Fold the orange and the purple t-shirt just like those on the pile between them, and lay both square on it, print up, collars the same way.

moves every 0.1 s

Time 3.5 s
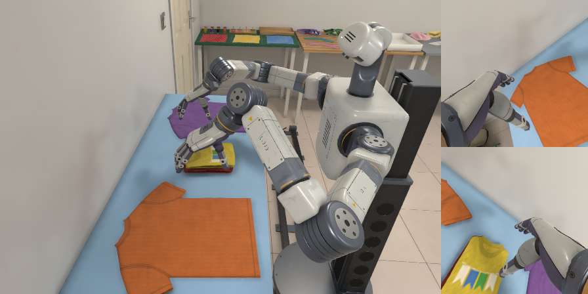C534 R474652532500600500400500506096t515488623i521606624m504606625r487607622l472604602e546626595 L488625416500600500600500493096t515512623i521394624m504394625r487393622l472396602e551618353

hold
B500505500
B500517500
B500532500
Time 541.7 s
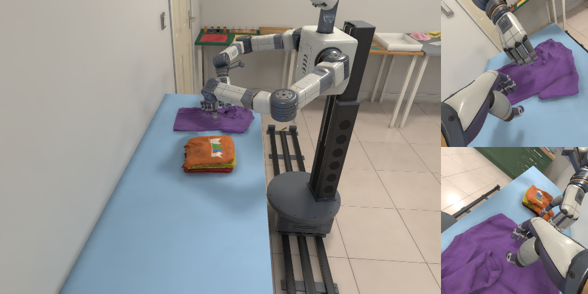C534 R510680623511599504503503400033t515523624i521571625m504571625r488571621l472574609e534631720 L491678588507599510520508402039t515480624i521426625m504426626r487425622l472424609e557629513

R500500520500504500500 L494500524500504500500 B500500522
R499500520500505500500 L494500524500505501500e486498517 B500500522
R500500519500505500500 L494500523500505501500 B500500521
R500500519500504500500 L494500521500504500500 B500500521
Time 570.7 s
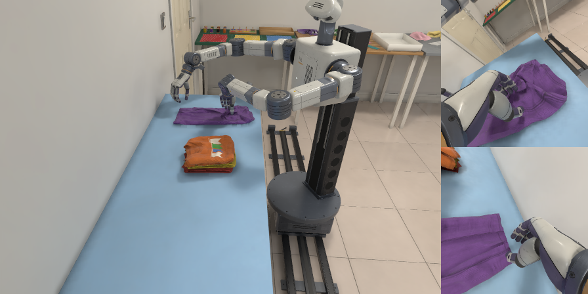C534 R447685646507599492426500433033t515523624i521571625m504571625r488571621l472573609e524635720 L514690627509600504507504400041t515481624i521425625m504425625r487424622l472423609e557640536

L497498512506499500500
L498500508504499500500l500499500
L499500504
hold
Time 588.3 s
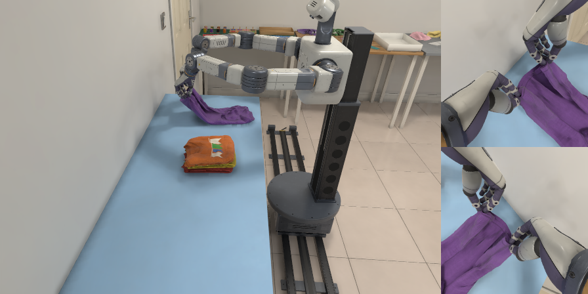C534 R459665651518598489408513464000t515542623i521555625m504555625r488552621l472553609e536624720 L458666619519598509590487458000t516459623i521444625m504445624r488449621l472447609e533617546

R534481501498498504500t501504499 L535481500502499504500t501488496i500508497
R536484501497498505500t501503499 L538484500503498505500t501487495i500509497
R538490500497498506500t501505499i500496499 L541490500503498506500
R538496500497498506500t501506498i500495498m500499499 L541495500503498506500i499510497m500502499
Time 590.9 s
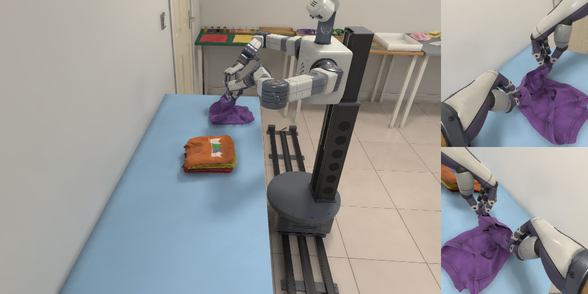C534 R513670651493597478412484455000t515543623i521555625m504554625r488551621l472552609e564631753 L516670619490597521593516467000t515458624i521444626m505446625r488451621l473449609e548619517

R480483502501501497500e490487493 L477482496499501497500
R475481503502501497500e488485492 L473481496499502497500
R470480504502502496500e486487490 L469480494498502496500
R468480505503502495500 L467481493498502495500
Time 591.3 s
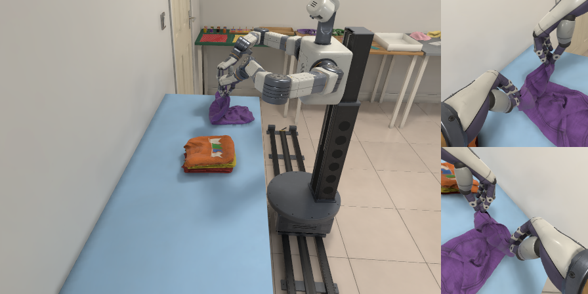C534 R504663653498598480411489456000t515543623i521555625m504554625r488551621l472552609e559626750 L505663617495598519593511464000t515458624i521444626m505446625r488451621l473449609e549614517

R467483506503502495500 L465483493498502494500
R466487507503502495500 L464487492498502494500e495490509
R466492507503502495500t501505499i499496499 L463491492498501495500e492492513
R465495506502502495500 L463495493497501495500t501493498i500507498m500502500
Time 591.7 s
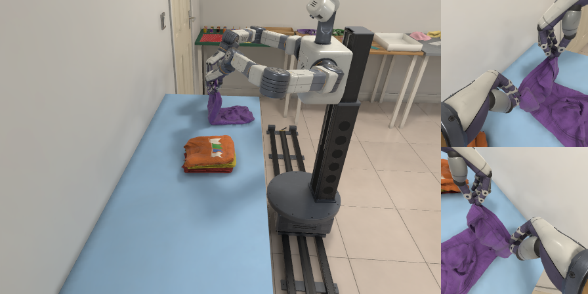C534 R490657656505599484409498458000t515543623i521555625m504554625r488551621l472552609e553623744 L491657614504599516592502462000t515458624i521444626m505446625r488451621l473449609e547609520

R467498505502502495500t501507498i499494498m500498499r500499500 L464499494497502495500t501491496i499508497m500502499
R468500505502502495500t501505498l501499500 L465500494498502495500t501492497
R471502505503502495500i500495498 L469502495498501495500t501490497i499508497m500502499
R474503504502502496500m500499500 L472503496498501496500t501492498i500507498
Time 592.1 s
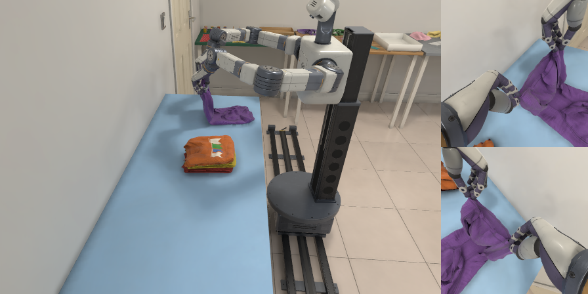C534 R477657658512598487408506461000t515543623i521555626m504554624r488550621l473551609e546622737 L477657611512598513591494460000t515459624i521445626m504447624r488451621l473449609e542611527

R479505503501501498500t501506498i500494498 L477505497t501490497i500508498
R483506503501501498500t501505499i500495499 L482506497499501499500t501492497
R488505502 L488505498499500499500t501493498i499507498r500501500l500501500
R492504501r500499500 L491504499
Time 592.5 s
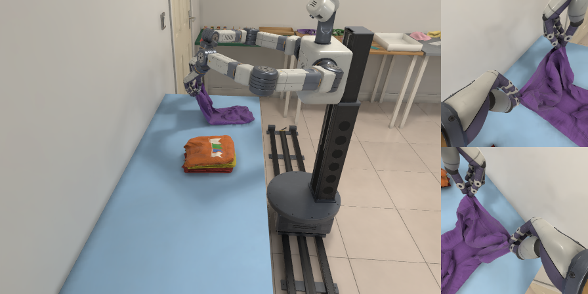C534 R470659659516598488408510462000t515543624i521555626m504554625r488550621l473551609e543622732 L469659610516598511591490459000t515459624i521445626m504447625r488452621l473450609e539613532

Ri499495498m500498499l500499500
R499501501i499494498 L499501500500500500500
Rr500499500 Li500507497l500501500e500495501
Rt501506498
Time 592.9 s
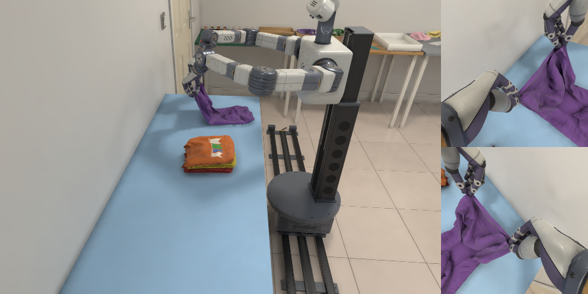C534 R469660659516598488408510462000t515543624i521554626m504553625r488549621l473550609e542623732 L468660610516598511591490459000t515459624i521445626m504447625r488452621l473450609e539613533

hold
hold
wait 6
R497501500 L496501500500501500500
R493504500e496498495 L492504500
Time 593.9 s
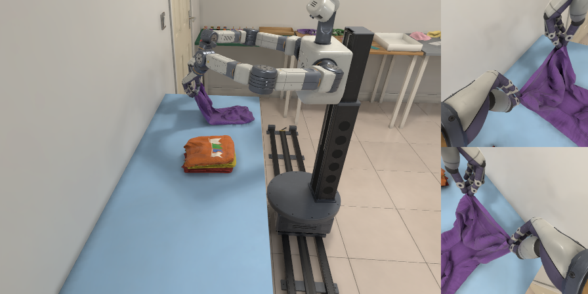C534 R469659659515598488408510462000t515543624i521554626m504553625r488548621l473550609e542623731 L468659610516598511590490459000t515458624i522445626m504447625r488452621l473451609e538612534

R488507500 L487508500
R485511500500501500500 L483511500
R482515499 L480515500500501500500
R479518499500501500500 L477517500
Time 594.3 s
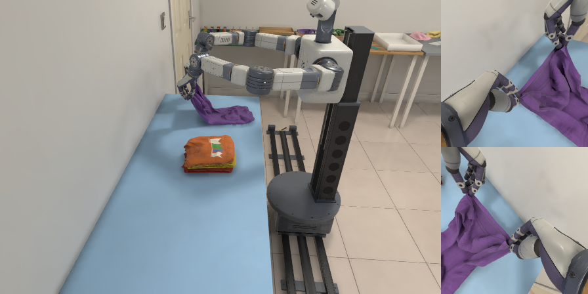C534 R463664659516598488408510463000t515543624i521554626m504553625r488548621l473550609e540624728 L461664610516598511590490458000t515458624i522445626m504447625r488452621l473451609e536615538

R478521500500501500500 L477521500500501500500
R479524500500502501500 L477523501500501501500
R480525500t501507498 L479526501t501491497i499508498
R482526499500501502500t501506498 L480527501501501502500t501492497
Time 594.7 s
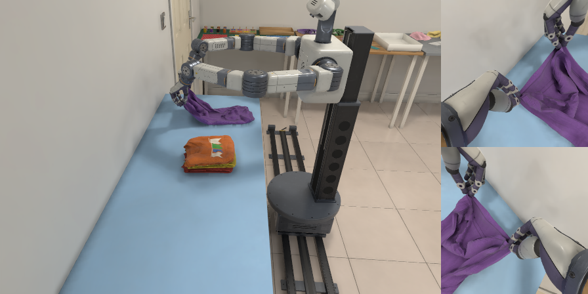C534 R454673659515598488407510465000t515543624i521554626m504553625r488548621l473550609e537629722 L452673610516598511589490456000t515458624i522445626m504447625r488452621l473451609e533622546

R484527499500501502500 L482527500501501502500t501493498
R485528499m500498500 L484527500
R487527500499501502500e495510490 L487527500500501502500t501490496i499508497m500502499r500501500
R489528499 L488528501t501492497i499507497
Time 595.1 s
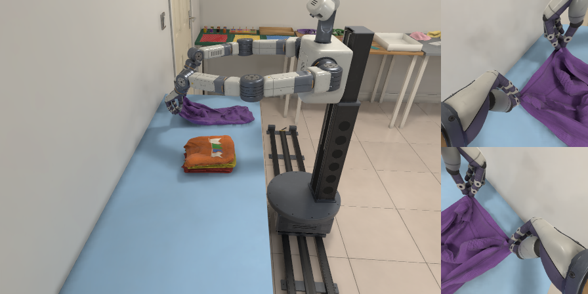C534 R448684659513598487407508465000t515543624i521554626m504553625r488548621l473550609e535634716 L445684611514598511589492455000t515459625i522445626m504447625r488453621l473451609e531630553

R490526500499501502500l500499500 L489527501
R492525499r500499500 L490525501501500502500m500502500
R494522500 L493523501
R496519499500500501500 L496519500
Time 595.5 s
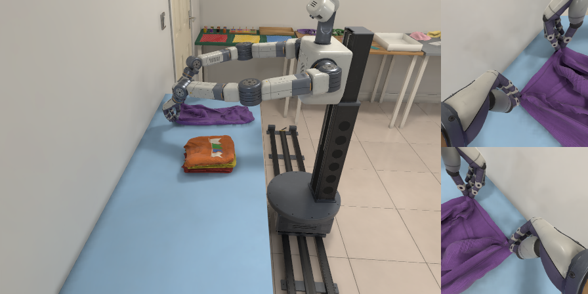C534 R444695659512598486406506466000t515543624i521554626m504553625r488547621l473549609e534639713 L441695611512598512589494454000t515459624i522445626m504448625r488453621l473451609e530637560

R497514499 L497514500
R498511500 L498511500
R498507500 L498507500
R499506500 L499505500
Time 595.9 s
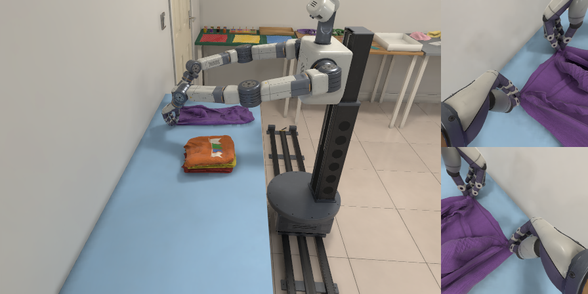C534 R443699659511598486406506466000t515543624i521554626m504553625r488547621l473549609e534642711 L440699611512598512589495454000t515459624i522445626m504448625r488453621l473451609e531640563

hold
hold
hold
hold
R499501501 L499502500i499507498
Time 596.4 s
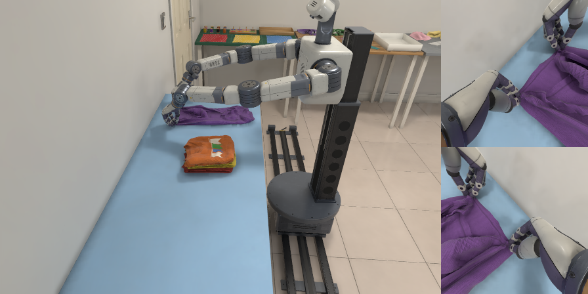C534 R443700658511598486406506466000t515543624i521554626m504553625r488547621l473549609e533642710 L440700611512599512589495454000t515459624i522445626m504448625r488453621l473451609e531640564

R499502501t500503499i500496499m500500499r500503501l499503500 Lt501495498i499504498m500500499r500497501l499497500
R498502500t500495500i500503499m500506500r500510501l498509501 L498502500t500503500i499498499m500494500r500493500l499490500
Rt500493500i500504499r500507500l500508500 L498501500t500505500i500496499m500494500r500490500l499487501
R498498500t500487501i500510500m500510501r500509500l500512500 L498499500t500512501i500491500m500489501r500488500l500487500
